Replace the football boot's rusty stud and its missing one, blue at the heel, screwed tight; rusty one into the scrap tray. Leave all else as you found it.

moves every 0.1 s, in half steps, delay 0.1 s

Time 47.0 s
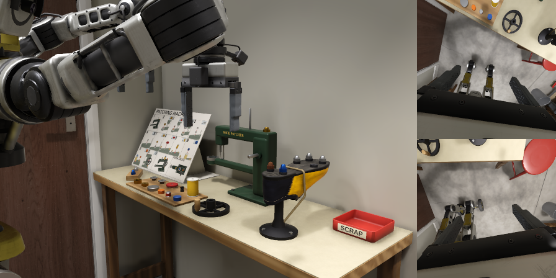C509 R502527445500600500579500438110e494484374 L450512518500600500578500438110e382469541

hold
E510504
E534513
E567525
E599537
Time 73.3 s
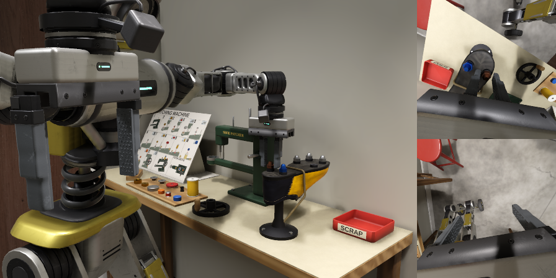C509 R472527341500600500457500410110e402484333 L542561497500600500431500573027e514507563

L500500500500606500500
L500500500500606500500
L500500500500606500500
L500500500500604500500
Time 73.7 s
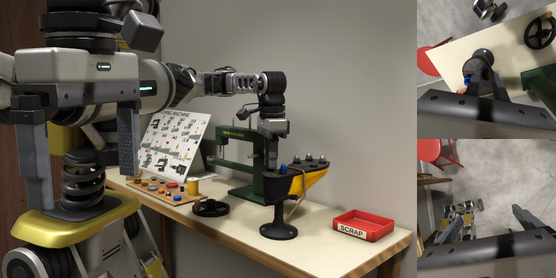C509 R472527341500600500457500410110e402484333 L542561497500600500496500600027e514507563

L500500500500604500500
L500500500499606498500
L500500500499606498500
L500500500500604500500
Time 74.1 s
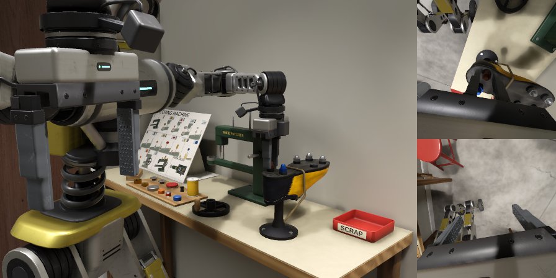C509 R472527341500600500457500410110e402484333 L542561497500600500576500565027e514507563

L500500500500604500500
L500500500500606500500
L500500500500606500500
L500500500500604500500
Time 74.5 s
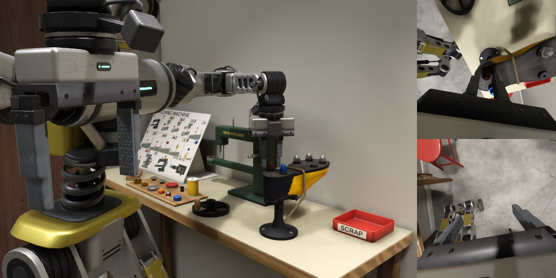C509 R472527341500600500457500410110e402484333 L542561497500600500600500490027e514507563

L500500500500604500500
L500500500500606500500
L500500500500606500500
L500500500500606500500
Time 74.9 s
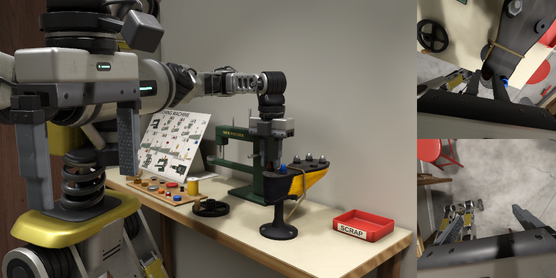C509 R472527341500600500457500410110e402484333 L542561497500600500562500422027e514507563

L500500500500606500500
L500500500500604500500
L500500500500604500500
L500500500500598500500
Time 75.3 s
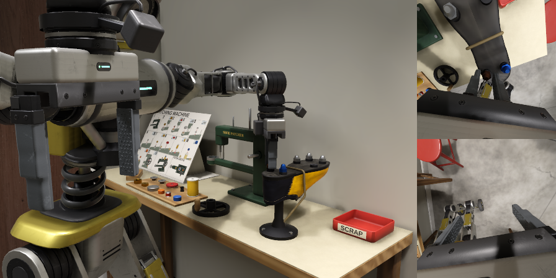C509 R472527341500600500457500410110e402484333 L542561497500600500497500400027e514507563

L500500500500560500500
L500500500500520500500
hold
L500500500500500500473
